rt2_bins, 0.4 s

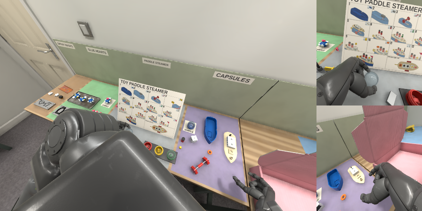R 350 -171 109, 42 63 -65, 83 -55 0, 40, tips 15 9 125, 15 84 125, 6 43 75, -10 40 66, -21 39 60. L 129 408 45, 50 -48 -72, -70 -72 0, 29, tips 15 -16 124, 15 -75 125, 6 -44 67, -10 -40 60, -21 -39 54. Base. Head 45 50. Camera 41 54 671, 46 45 -77, 70 -71 0

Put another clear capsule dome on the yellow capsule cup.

0 128 128 128 128 128 128 147 128 128 128 128 128 128 128 128 128 128 128 128 128 128 128 146 73 153 128 127 74 219 128 127 128 128 128 128 128 128 127 128 127 127 128 127 127 128 128 128 128 128
